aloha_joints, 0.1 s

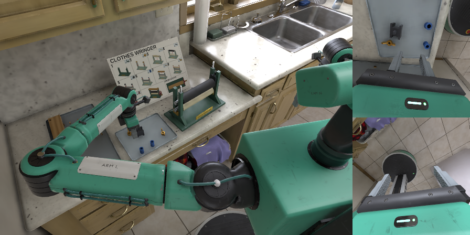R joints 105 63 -78 137 -67 102 -103, 363 -251 279, 0 0 -100, 0 -100 0, 110. L joints 108 76 -117 111 91 -80 -41, 498 448 104, 0 -1 -100, -96 -27 0, 44. Torso joints 590. Base. Camera -145 378 856, 67 -13 -73, -20 -98 0
[1.892, 1.326, -2.040, 1.933, 1.592, -1.395, -0.710, 0.40, 1.828, 1.101, -1.360, 2.387, -1.164, 1.780, -1.799, 1.00, 0.590, 0.000, 0.000, 0.000]

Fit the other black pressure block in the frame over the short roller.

[1.883, 1.215, -2.071, 1.842, 1.626, -1.343, -0.713, 0.40, 1.827, 1.101, -1.361, 2.387, -1.165, 1.779, -1.800, 1.00, 0.590, 0.000, 0.000, 0.000]
